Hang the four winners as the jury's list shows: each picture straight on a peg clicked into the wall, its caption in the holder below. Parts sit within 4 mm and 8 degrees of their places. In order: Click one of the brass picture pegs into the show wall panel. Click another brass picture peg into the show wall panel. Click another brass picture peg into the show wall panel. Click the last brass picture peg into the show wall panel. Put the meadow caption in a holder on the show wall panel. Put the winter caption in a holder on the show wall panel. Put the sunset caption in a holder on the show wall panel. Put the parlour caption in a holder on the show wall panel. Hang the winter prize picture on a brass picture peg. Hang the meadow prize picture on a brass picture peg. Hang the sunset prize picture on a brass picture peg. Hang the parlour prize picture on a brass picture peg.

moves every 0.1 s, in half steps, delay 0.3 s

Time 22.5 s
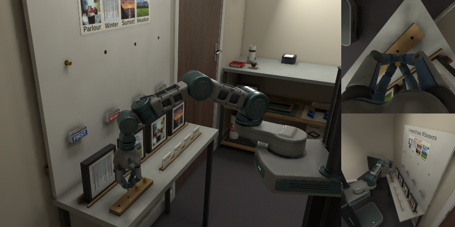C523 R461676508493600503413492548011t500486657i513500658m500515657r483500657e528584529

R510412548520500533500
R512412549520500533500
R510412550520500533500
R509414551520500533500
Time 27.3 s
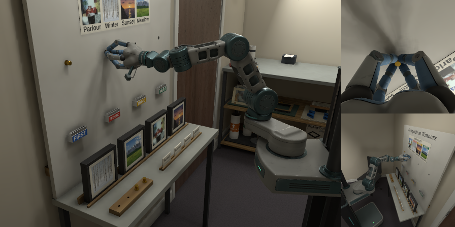C523 R438570584412499548501400499011t500486657i513500657m500515657r483500657e562557555

R484502513t500528481i459500466m499459467r541500467
R481504517i459500466m499459467r542500467
R481506521i460500466m499459467
R481506521m499459466r541500467
R483506522t500527481
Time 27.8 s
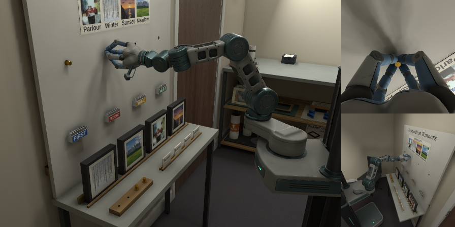C523 R437570585412499547501400499008t500487656i512500657m500515657r484500657e561558556

R482508523
R483506520
R488504514e495510504
R496502506
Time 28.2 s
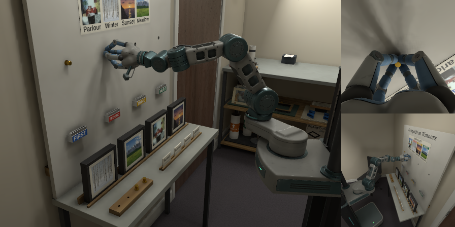C523 R436571585412498547502400499008t500488656i512500656m500515656r484500656e560558556

R501500502
R504498498
R504498498
hold
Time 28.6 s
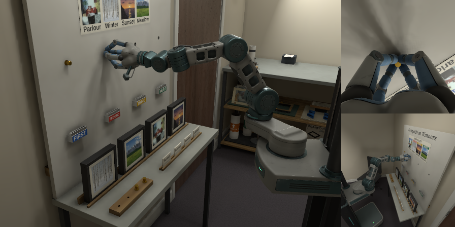C523 R436571585412498548501400499008t500488656i512500656m500515656r484500656e561559556

R504498498
R503498497
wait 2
R502498499t500514492i477500486m500477486r523500486
Rt500500499i501500500m500500499r501500500
R502500499t500498500i502500500m500502500r498500500
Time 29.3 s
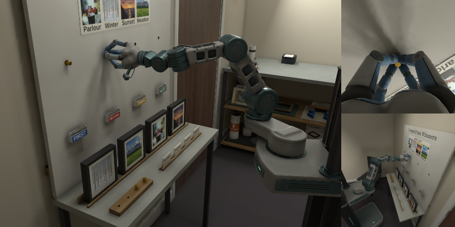C523 R436570585412499548501400499008t500488656i512500656m500515657r484500656e561558556

R502500499t500497500i504500500m500504500r496500500
R507500497t500490500i512500499m500510500r490500499
R518500492t500482501i518500500m500516500r483500500
R541500478t500486501i514500500m500512500r489500500
